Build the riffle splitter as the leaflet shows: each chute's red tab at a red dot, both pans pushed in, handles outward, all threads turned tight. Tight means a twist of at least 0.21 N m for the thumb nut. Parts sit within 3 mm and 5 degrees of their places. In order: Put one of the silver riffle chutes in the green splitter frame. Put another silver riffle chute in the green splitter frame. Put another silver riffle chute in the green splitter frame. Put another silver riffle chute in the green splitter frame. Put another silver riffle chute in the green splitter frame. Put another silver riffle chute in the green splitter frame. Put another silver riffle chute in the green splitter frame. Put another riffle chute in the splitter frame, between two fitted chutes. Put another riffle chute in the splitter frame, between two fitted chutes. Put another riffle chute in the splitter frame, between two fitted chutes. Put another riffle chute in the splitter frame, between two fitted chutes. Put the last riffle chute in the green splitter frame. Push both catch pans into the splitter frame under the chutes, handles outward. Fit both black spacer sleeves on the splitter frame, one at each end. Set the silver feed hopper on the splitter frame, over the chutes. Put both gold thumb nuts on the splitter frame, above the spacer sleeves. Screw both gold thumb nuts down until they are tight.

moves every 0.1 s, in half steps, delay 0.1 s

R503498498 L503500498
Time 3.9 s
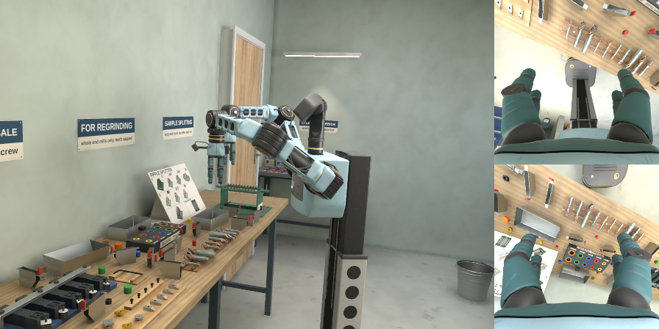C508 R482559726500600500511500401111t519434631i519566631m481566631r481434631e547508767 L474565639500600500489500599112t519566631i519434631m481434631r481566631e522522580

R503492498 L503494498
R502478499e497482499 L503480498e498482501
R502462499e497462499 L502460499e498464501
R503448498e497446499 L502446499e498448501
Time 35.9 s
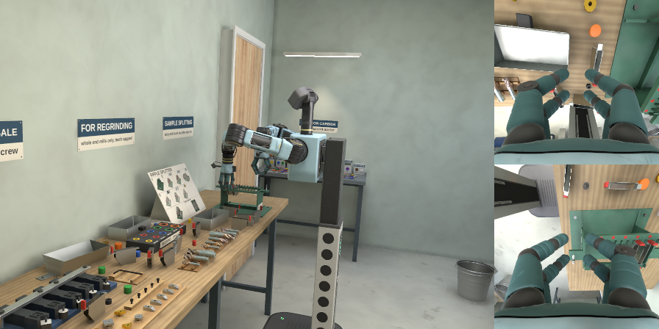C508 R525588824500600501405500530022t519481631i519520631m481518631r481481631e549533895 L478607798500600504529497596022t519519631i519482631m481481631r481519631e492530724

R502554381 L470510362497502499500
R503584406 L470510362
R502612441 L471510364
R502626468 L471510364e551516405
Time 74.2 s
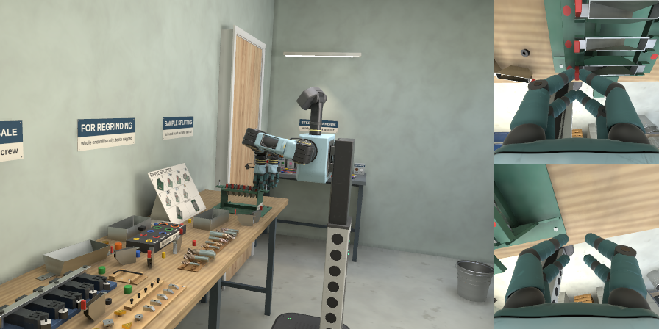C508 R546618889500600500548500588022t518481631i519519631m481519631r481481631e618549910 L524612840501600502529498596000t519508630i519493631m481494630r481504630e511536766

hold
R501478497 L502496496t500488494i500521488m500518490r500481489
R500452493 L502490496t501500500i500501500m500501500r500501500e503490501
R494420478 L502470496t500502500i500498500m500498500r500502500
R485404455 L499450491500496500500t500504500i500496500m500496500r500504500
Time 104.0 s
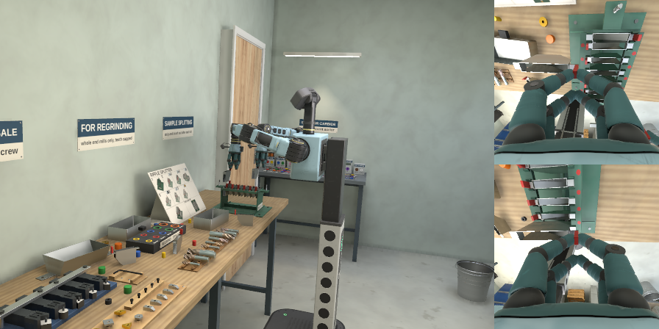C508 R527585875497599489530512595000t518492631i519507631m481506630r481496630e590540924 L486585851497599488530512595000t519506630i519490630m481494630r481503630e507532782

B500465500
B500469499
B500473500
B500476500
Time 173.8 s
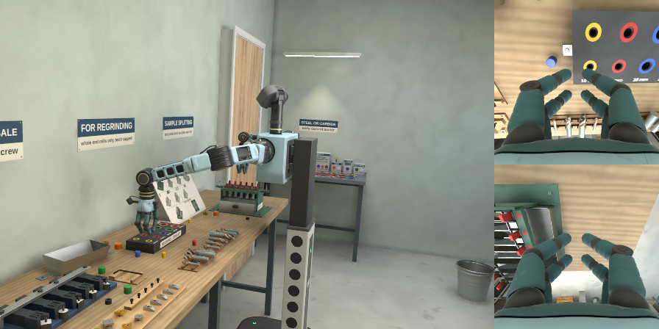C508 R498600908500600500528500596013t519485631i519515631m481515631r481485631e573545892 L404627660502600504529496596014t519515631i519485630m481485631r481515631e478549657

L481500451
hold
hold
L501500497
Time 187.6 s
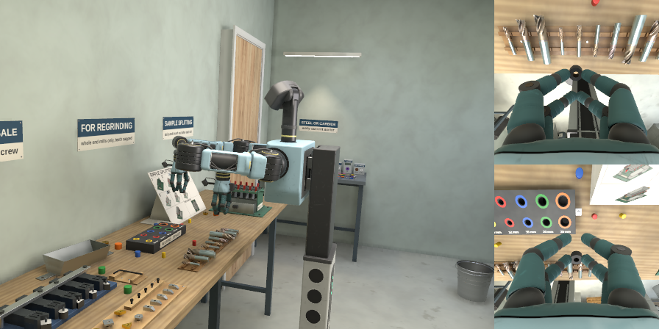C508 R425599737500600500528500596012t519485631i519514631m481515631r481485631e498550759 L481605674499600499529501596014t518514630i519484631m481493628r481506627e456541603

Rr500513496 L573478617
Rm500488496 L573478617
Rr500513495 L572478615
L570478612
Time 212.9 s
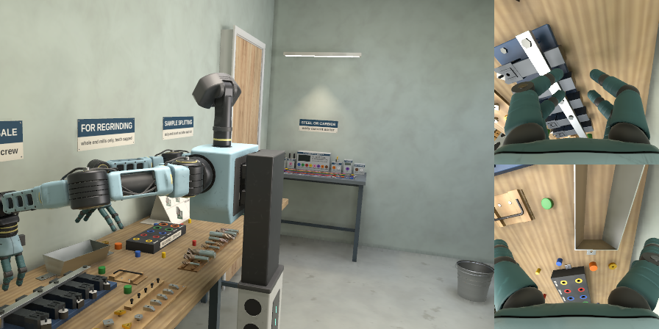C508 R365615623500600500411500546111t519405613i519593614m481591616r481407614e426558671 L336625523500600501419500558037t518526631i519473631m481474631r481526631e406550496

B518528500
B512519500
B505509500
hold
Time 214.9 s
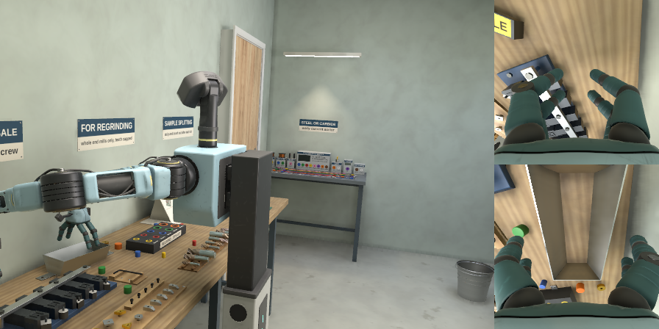C508 R351630622500600500411500546111t519422624i519578623m481577624r481422623e418563658 L329625517500600500419500558037t518526631i519473631m481474631r481526631e399550489

Rm500501499
hold
hold
R503524501
R503546501498502501500
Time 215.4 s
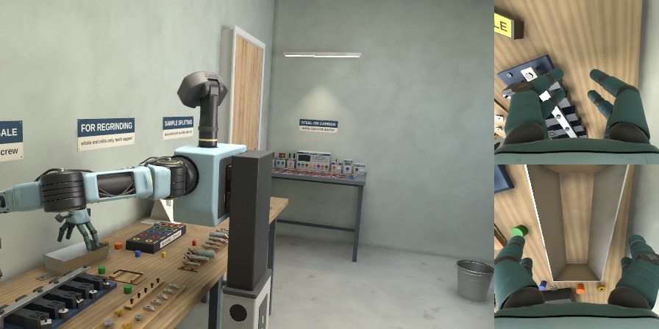C508 R351631622500600500411500546111t519422624i519578624m481578624r481422624e418564658 L329625517500600500419500558037t518526631i519473631m481474631r481526631e399550489

R503546501
hold
hold
hold
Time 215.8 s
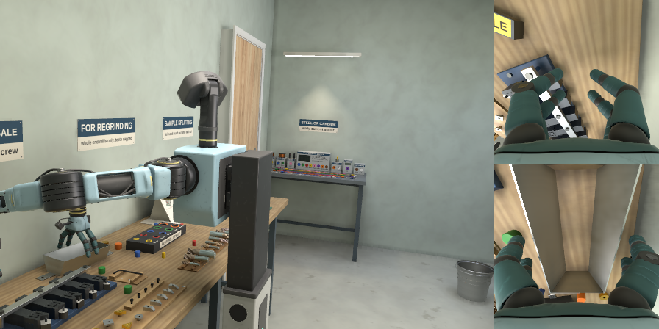C508 R351637622500600500412500547111t519422624i519578624m481578623r481422624e419567656 L329625517500600500419500558037t518526631i519473631m481474631r481526631e399550489

hold
R503500501t500511507i500488507m500490506r500513507
hold
Rt500512506i500488506m500490506r500512506
Rt500512502i500489503m500491504r500510503
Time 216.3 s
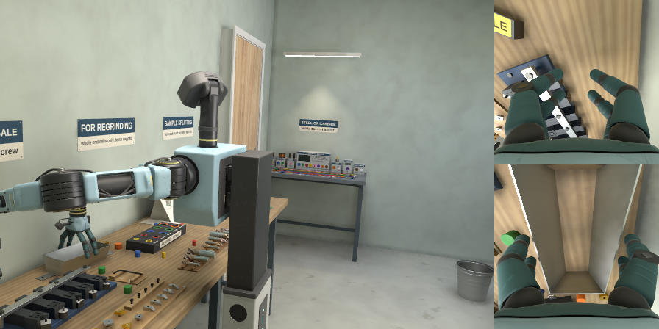C508 R351637622500600500412500547111t519430629i519571628m481572627r481430628e419567656 L329625517500600500419500558037t518526631i519473631m481474631r481526631e399550489

Rt500505500i500490501m500491502r500504501
Rt500505502i500490504m500489504r500509503
Rt500516505i500472506m500472506r500527505
Rt500530506i500456505m500456505r500545504
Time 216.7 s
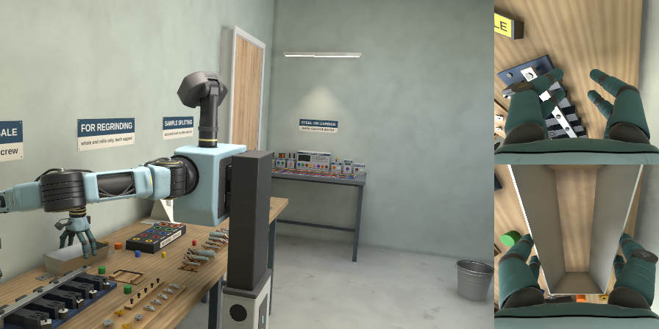C508 R351637622500600500412500547111t519435630i519565630m481565630r481435630e419567656 L329625517500600500419500558037t518526631i519473631m481474631r481526631e399550489

R503496501t500534504i500449502m500450502r500551502
R503490501t500533504
R503470501m500450502
R504444502
R510408508500502500500
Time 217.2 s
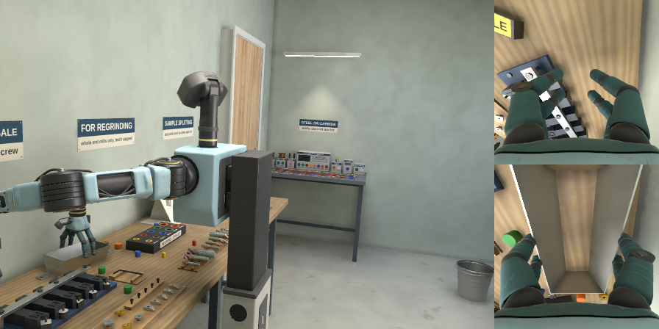C508 R351636622500600500412500547111t519437631i519565631m481565631r481437631e418566656 L329625517500600500419500558037t518526631i519473631m481474631r481526631e399551489

R517384518500504500500
R535388544500514500500
R554408575500524500500
R569434598500532500500
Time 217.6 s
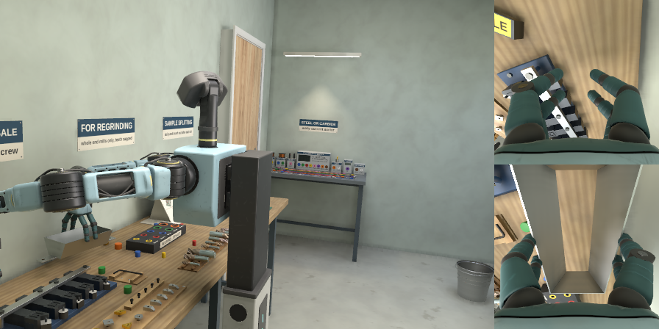C508 R354617626499600500414499551111t519437631i519565631m481565631r481437631e420558670 L329625517500600500419500558037t518526631i519473631m481474631r481526631e399550489

R578448612501534497500
R580456616501536497500
R581460615501536497500
R581462615499536498500
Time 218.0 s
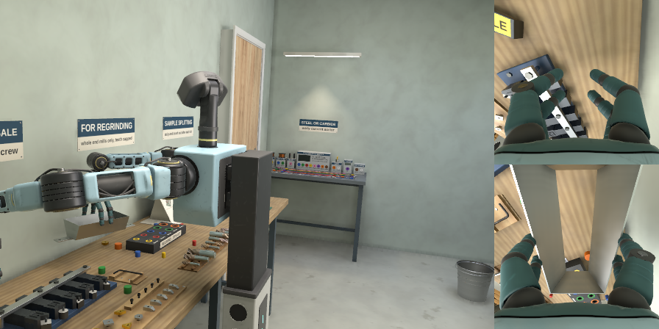C508 R364609642499600500424499565111t519437631i519565631m481565631r481437631e428556686 L329625517500600500419500558037t518526631i519473631m481474631r481526631e399550489

R581462615499538498500
R582462616501538497500
R581460617501538497500
R580460616501536497500
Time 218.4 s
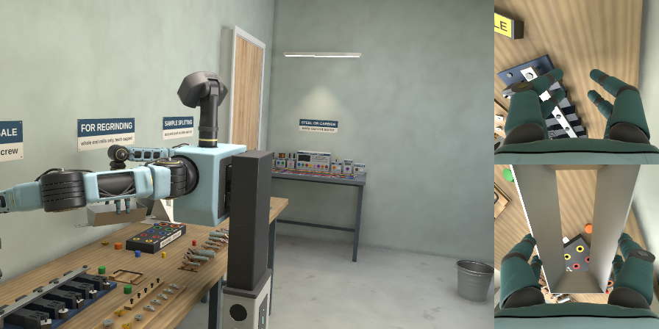C508 R377603661499600500440500580111t519437631i519565631m481565631r481437631e443554702 L329625517500600500419500558037t518526631i519473631m481474631r481526631e399551489

R581460615501536497500
R581460615501536497500
R581460615502538499500
R580460616500538500500
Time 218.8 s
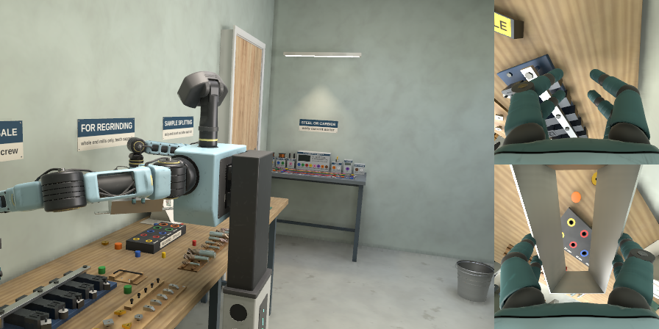C508 R392596683499600500461500592111t519437631i519565631m481565631r481437631e465551713 L329625517500600500419500558037t518526631i519473631m481474631r481526631e399551489

R580462616500538500500
R581460615499536498500
R580460613501536497500
R580460613501536497500
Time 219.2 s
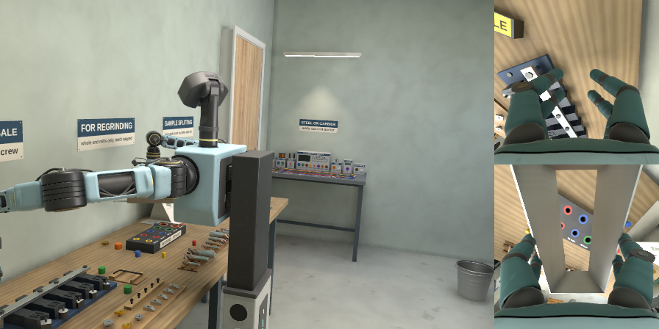C508 R404590700499600500480500598111t519437631i519565631m481565631r481437631e479549715 L329625517500600500419500558037t518526631i519473631m481474631r481526631e399551489

R580460613502538499500
R580460613502538499500
R581460615502538499500
R580460613502538499500
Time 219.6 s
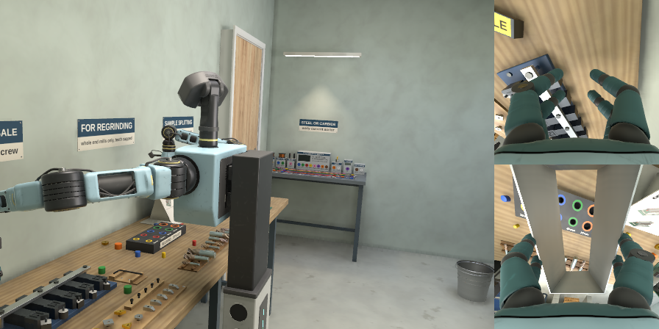C508 R417584719499600500501500600111t519437631i519565631m481565631r481437631e492547715 L329625517500600500419500558037t518526631i519473631m481474631r481526631e398551489

R579462611500536500500
R567466595500532500500
R553474574502524499500
R534484542
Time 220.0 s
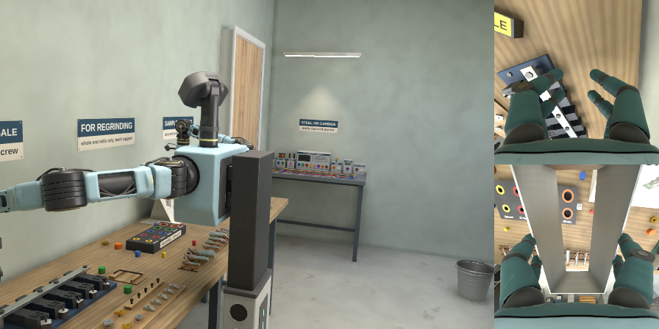C508 R431577740499600499524501597111t519437631i519565631m481565631r481437631e499546714 L329625517500600500419500558037t518526631i519473631m481474631r481526631e398551489

R516490519502506499500
Rt500533504i500449502m500451502
R503496498
hold
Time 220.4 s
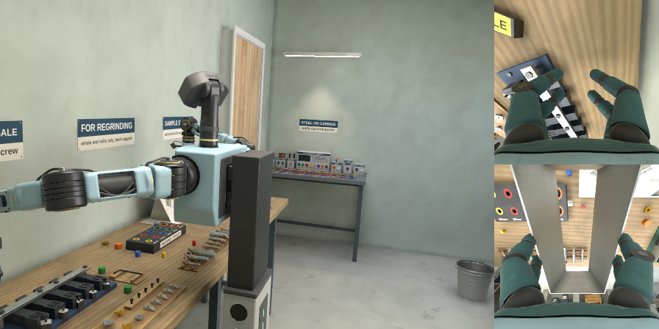C508 R433576744499600500528500596111t519437631i519565631m481565631r481437631e500546714 L329625517500600500419500558037t518526631i519473631m481474631r481526631e398551489

hold
B499498500
B495491500
B489481500
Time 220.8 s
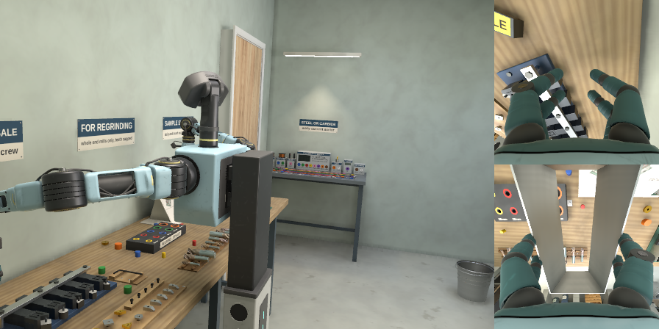C508 R434576744500600500528500596111t519437631i519565631m481565631r481437631e500546714 L330625517500600500419500558037t518526631i519473631m481474631r481526631e399551489

B483471500
B477463499
B473456499
B470450499
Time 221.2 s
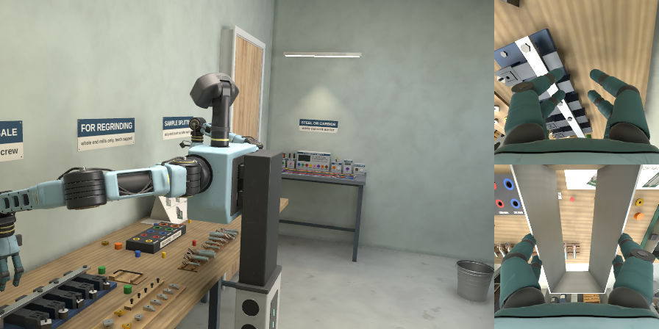C508 R448576757500600500528500596111t519437631i519565631m481565630r481437631e515546727 L343625530500600500419500559037t518526631i519473631m481474631r481526631e413550502

B468446499
B466443499
B465443499
B466444499
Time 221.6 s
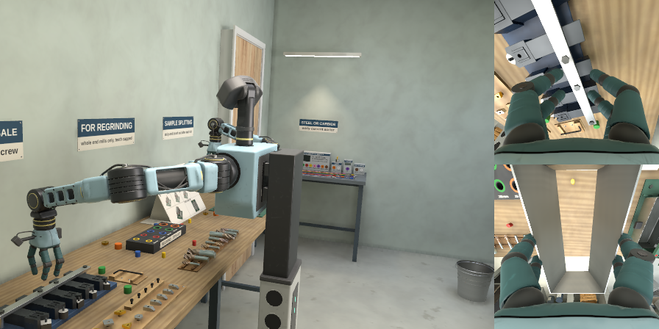C508 R466576773500600500528500596111t519437631i519565631m481565630r481437631e530546741 L361625547500600500419500559037t518526631i519473631m481474631r481526631e427551517

B468447499
B471451500
R497496495 B474457500
B479465499
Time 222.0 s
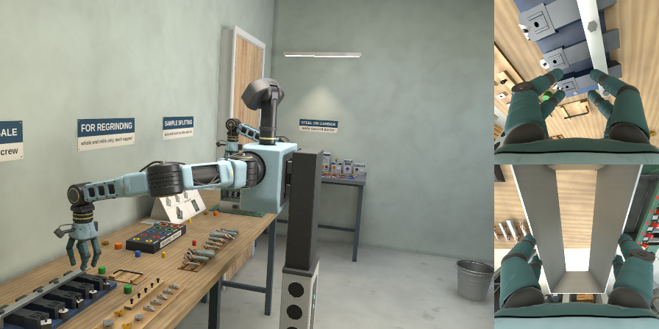C508 R486576792499600500529500596111t519437631i519565631m481565630r481437631e550546759 L381624565500600500419500559037t518526631i519473631m481474631r481526631e447551535

B484474499
B490483500
B495492500
B500493500
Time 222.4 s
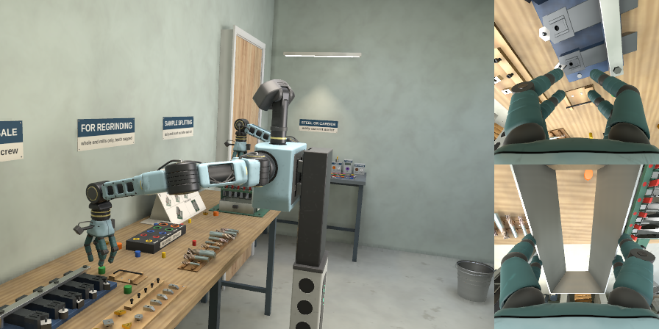C508 R495576800499600500529500596111t519437631i519565631m481565630r481437631e560546768 L390624574500600500419500559037t518526631i519473631m481474631r481526631e457551545

B502486500
B502474500
B503462500
B504453500
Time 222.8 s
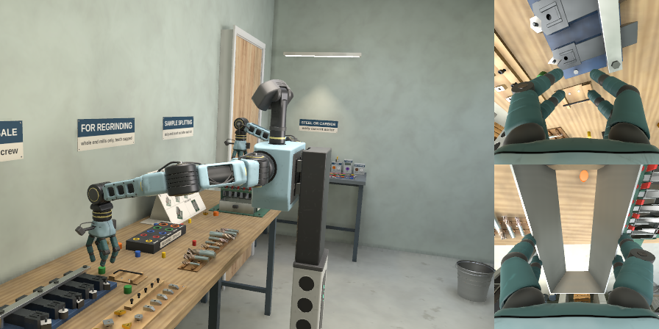C508 R495575805500600501529499596111t519437631i519565631m481565631r481437631e562546774 L390626579501600501419500559037t518526631i519473631m481474631r481526631e459551551

Rt500534504m500452503r500549502 B504446500
B504443499
B505441499
B505442500
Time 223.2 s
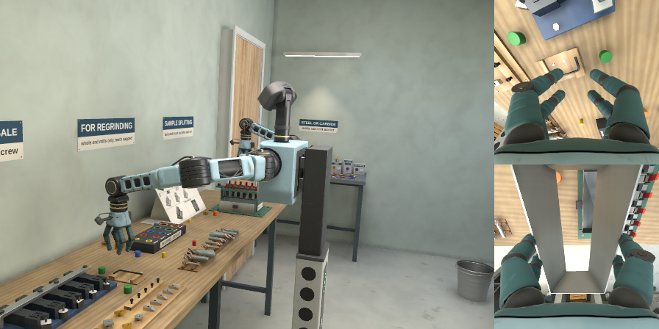C508 R502576830500600500529500596111t519437631i519565631m481565630r481437631e567546796 L396625604500600500419500559037t518526631i519473631m481474631r481526631e464551572

B504446500
B504452500
B503459500
B502468500
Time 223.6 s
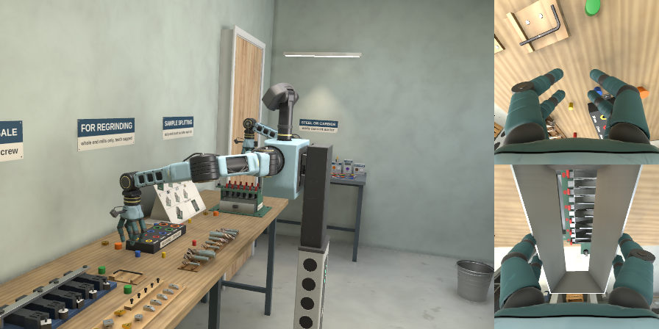C508 R507577853500600500529501596111t519437631i519565631m481565630r481437631e572546819 L400624627500600500419500559037t518526631i519473631m481474631r481526631e469551595

B502479500
hold
hold
hold
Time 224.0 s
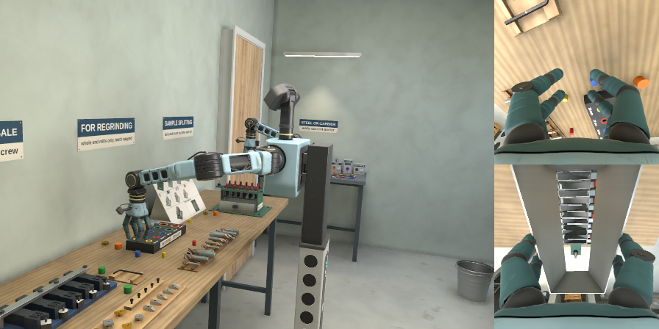C508 R508577860500600500529500596111t519437631i519565631m481565630r481437631e574546829 L402624634500600500419500559037t518526631i519473631m481474631r481526631e471551605

hold
hold
hold
hold
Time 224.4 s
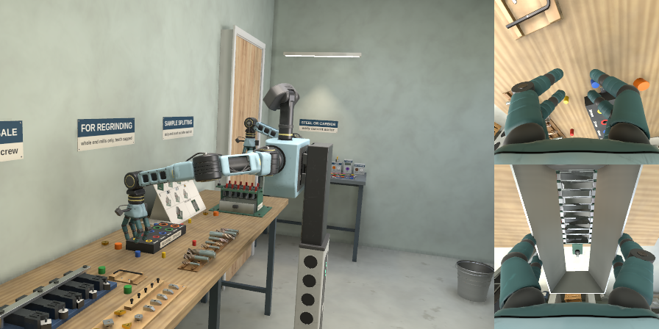C508 R508576859500600500529500596111t519437631i519565631m481565630r481437631e574546828 L402625633500600500419500559037t518526631i519473631m481474631r481526631e471551604

hold
hold
R495508496
R487526501
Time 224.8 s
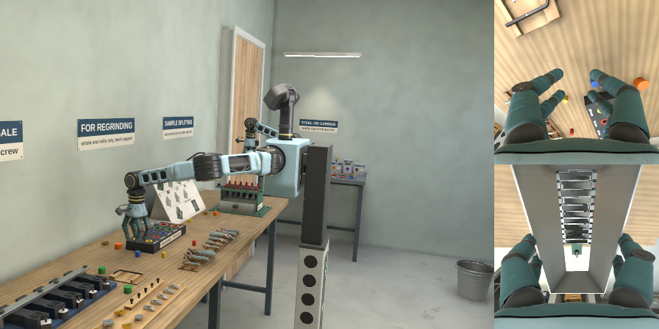C508 R508576859500600500529500596111t519437631i519565631m481565630r481437631e574546828 L402625633500600500419500559037t518526631i519473631m481474631r481526631e471551605

R473554505
R463572508
R465566507
R474548504
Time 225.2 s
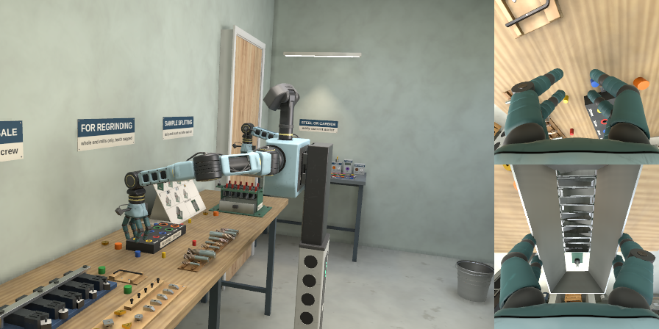C508 R503586860500600500529500596111t519437631i519565631m481565630r481437631e572547829 L402625633500600500419500559037t518526631i519473631m481474631r481526631e471551605

R486528499
R495514499
hold
hold
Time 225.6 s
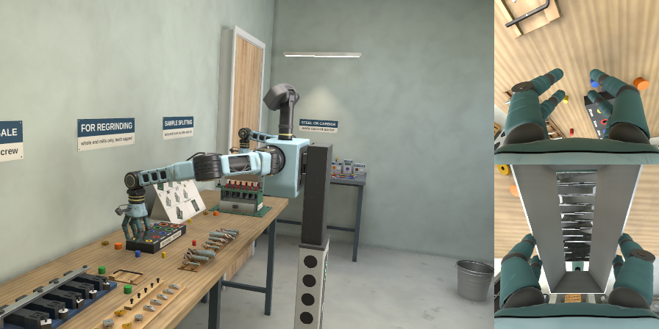C508 R500592861500600500529500596111t519437631i519565631m481565630r481437631e569548829 L402625633500600500419500559037t518526631i519473631m481474631r481526631e471551604

hold
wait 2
R501496495
Ri500448502m500453503r500548502
R501496495
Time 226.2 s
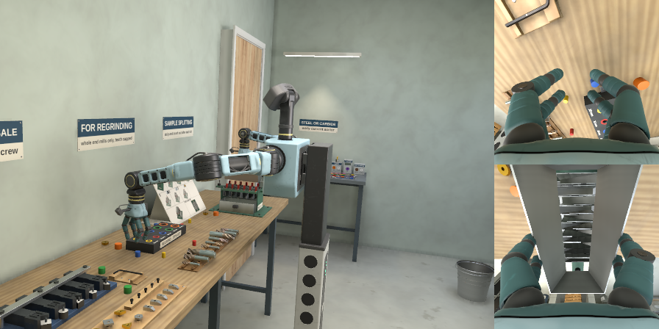C508 R500592861500600500529500596111t519437631i519565631m481565630r481437631e569548829 L402625633500600500419500559037t518526631i519473631m481474631r481526631e471551605

R501496497500498500500
R501496497
hold
hold
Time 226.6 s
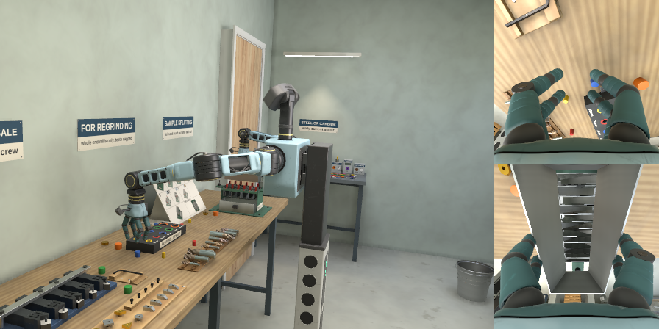C508 R499592860500600500528500596111t519437631i519565631m481565630r481437631e569548829 L402625633500600500419500559037t518526631i519473631m481474631r481526631e471551605

R503500498
R503504501
R503510501
R503516501
R502518499
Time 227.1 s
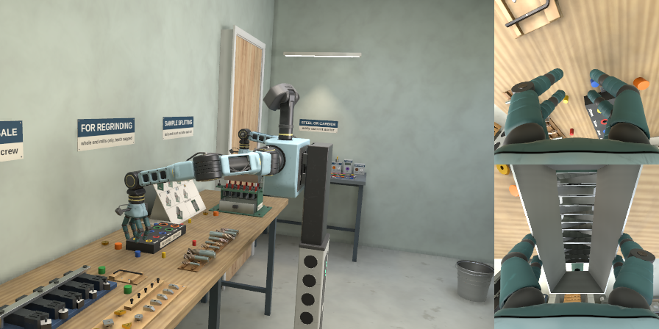C508 R500594861500600500528500596111t519437631i519565631m481565630r481437631e569548829 L402625633500600500419500559037t518526631i519473631m481474631r481526631e471551605

R503520498
R502524496
R502526496
R502524496
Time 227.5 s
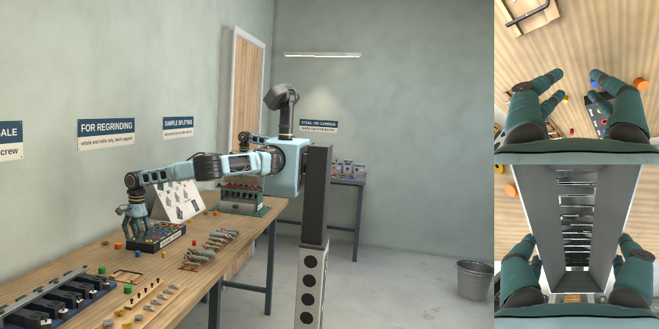C508 R500598861500600500528500596111t519437631i519565631m481565630r481437631e570549829 L402625633500600500419500559037t518526631i519473631m481474631r481526631e471551605

R502516499
R502508499500500500500
hold
R502498496
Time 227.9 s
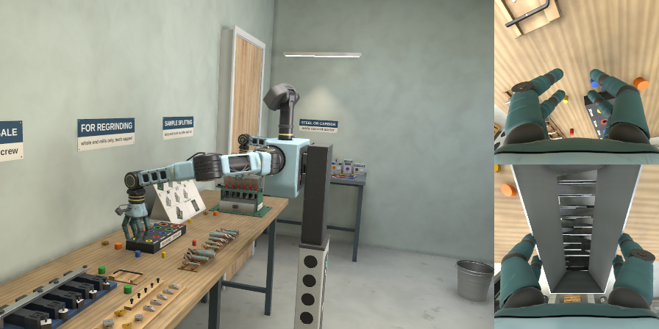C508 R500601861500600500528500596111t519437631i519565631m481565630r481437631e570549829 L402625633500600500419500559037t518526631i519473631m481474631r481526631e471551605

hold
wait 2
R501494497t500517504i500473505m500477505r500524504 L511500496t500503500i500497500m500497500r500503500
R501492497t500501500i500501500m500501500r500501500 L525502492
Rt500498500i500502500m500502500r500498500 L547506486r500503500
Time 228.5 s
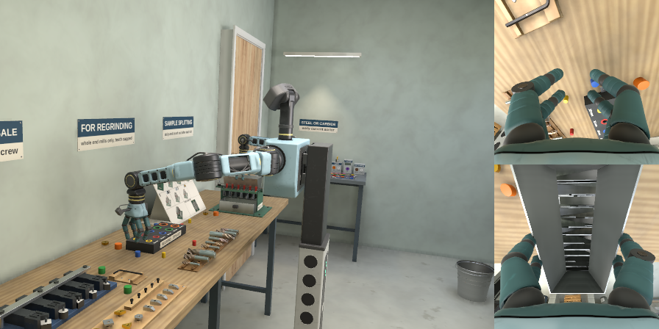C508 R500601861500600500528500596111t519437631i519565630m481565630r481437631e570549829 L402625633500600500419500559038t518527631i519473631m481473631r481526631e471551604

R503490498t500496499i500503499m500503499r500496499 L561508481
R503474498t500490496i500508496m500508496r500490496 L559508482
R503458494500504500500t500488494i500510494m500509495r500489494 L547506486
R494446471499518498500t500492495i500507496m500507496 L528504493
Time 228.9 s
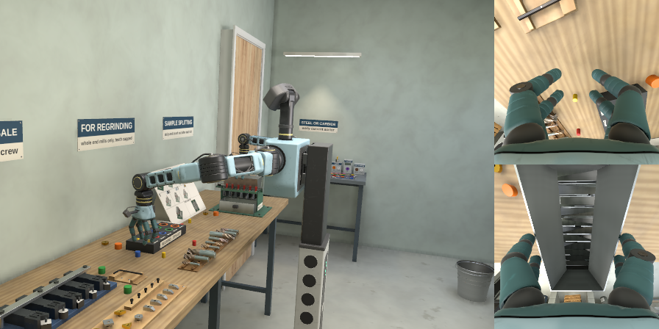C508 R500599861500600500528500596111t519432629i519570629m481570629r481432630e570549829 L411626631500600500419500559042t518529631i519471631m481471631r481529631e477551598

R489444451500530496500t500497498i500503498m500503498r500496497
R490458452501526497500
R496478470499516498500 L502500499500502500500
hold
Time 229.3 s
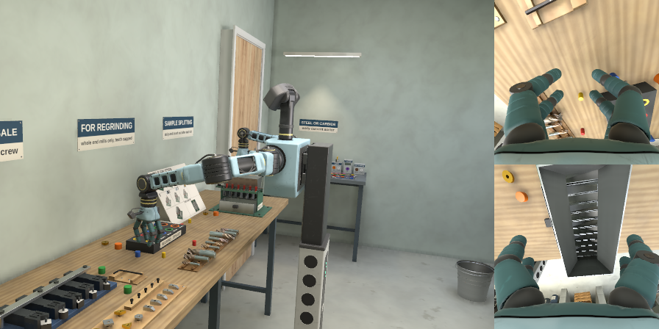C508 R498590854501600500541499591111t519424625i519576625m481576625r481424625e569548829 L414627630500600500419500559042t518529631i519471631m481471631r481529631e479551596

R503498498
hold
hold
hold
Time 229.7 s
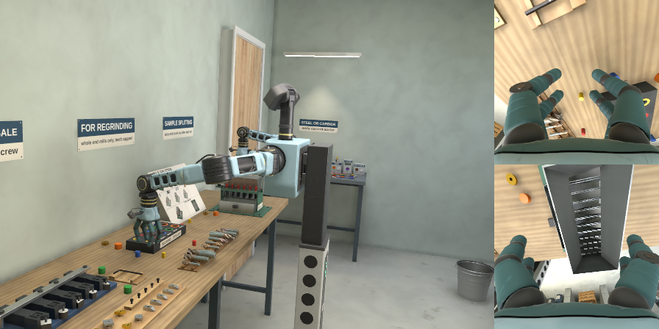C508 R498589854501600499543500590111t519424625i519576625m481576625r481424625e569548829 L414627630500600500420500560042t518529631i519471631m481471631r481529631e480551596

L501500497
R502500499 L501500495
L501500495
hold
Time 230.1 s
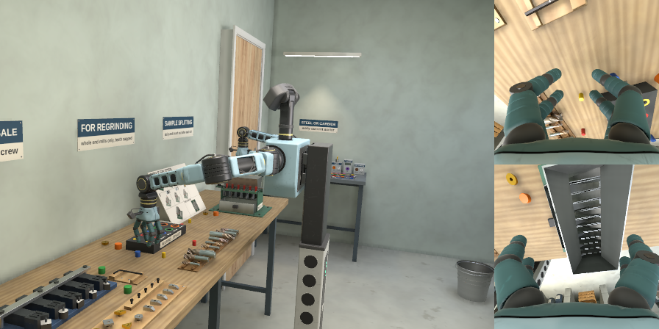C508 R498590854501600499543500590111t519424625i519576625m481576625r481424625e569548829 L414627629500600500420500560042t518529631i519471631m481471631r481529631e480551596

hold
hold
R493496460499522498500t500512506i500488506m500488506r500510506
R484494421498546497500
R477492390497564495500t500511504i500488505m500488505r500510505
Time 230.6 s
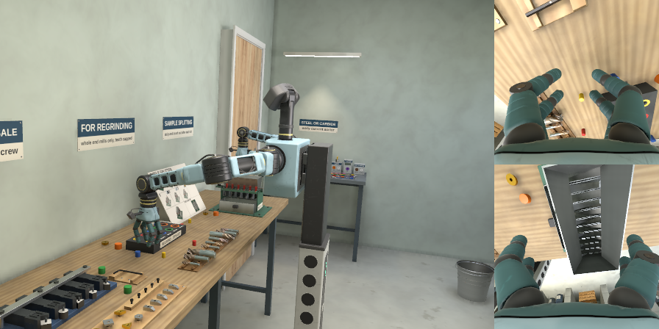C508 R498590852501600499545500589111t519426627i519574626m481574626r481426626e569548829 L414627629500600500420500560042t518529631i519471631m481471631r481529631e480551596

R478490383494570494500t500511501i500490502m500490502r500510502
R478490380494570494500t500513500i500486501m500486501r500512501
R478490383492570495500t500513500i500487500m500488500r500513500
R478492383492570495500t500512500i500488500m500489500r500512500
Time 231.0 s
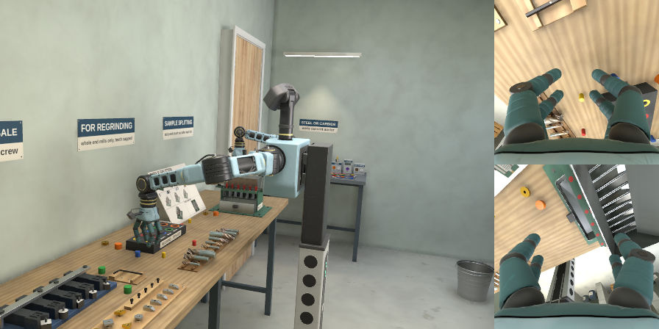C508 R494588833503600496576500566099t519443631i519559631m481559631r481439631e567548830 L414627629500600500420500560042t518529631i519471631m481471631r481529631e480551596

R478492383491570496500t500513500i500489500m500489500r500512500
R478490380492572498500t500513500i500488500m500489500r500512500
R478490380490572499500t500512500i500488500m500489500r500512500e466498501 Le497500499
R478490380491572501500t500512500i500489500m500489500r500512500e463498501
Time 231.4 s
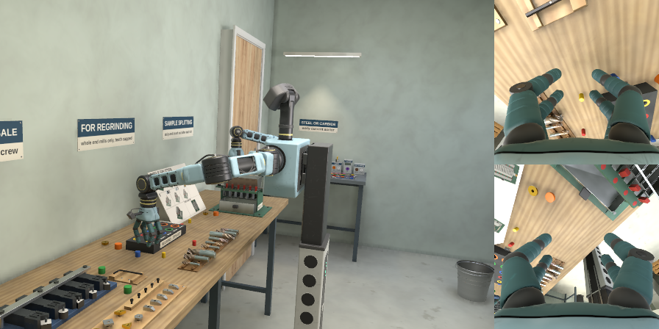C508 R489587811503600491597500524065t519461631i519543631m481544631r481456631e560549830 L414627629500600500420500560042t518529631i519471631m481471631r481529631e480551596

R479490382491570501500t500505500i500488500m500489500r500512500e456498500
R478492383491570501500t500504500i500495500m500490500r500510500e451502499
R478492383489570502500t500502500i500495500m500495500r500505500e445502497
R479492382490570503500t500501500i500498500r500501500e440500496
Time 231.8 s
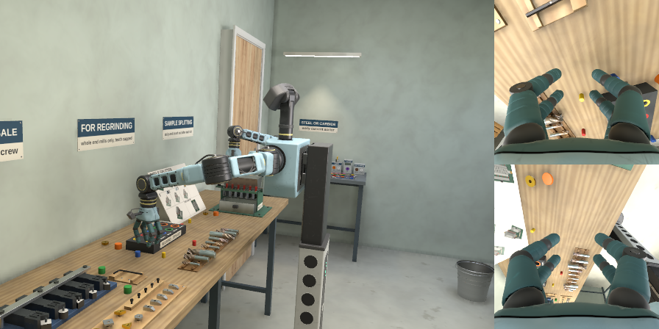C508 R485585793498599487599500488047t519469631i519533631m481533631r481467631e555549830 L414627629500600500420500560042t518529631i519471631m481471631r481529631e480551596

R480490384490568503500t500507499i500489498m500491498r500509498e436500494
R484492402492558502500t500501500i500499500m500499500r500501500e441498491
R489494425493544504500t500505499i500492498m500491498r500509498e454498490
R494496457495528503500t500497501i500502501m500502501r500498501e473496493
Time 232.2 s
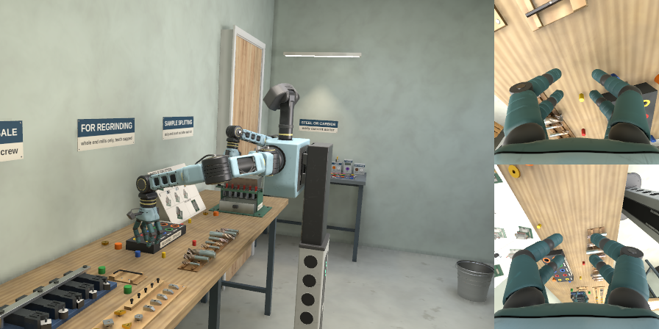C508 R481584774491598485587500451036t519474631i519527631m481527631r481473630e545549829 L414627629500600500420500560042t518529631i519471631m481471631r481529631e480551596

R498498480m500502500
R501498495i500504501
Rt500499500m500502500
hold
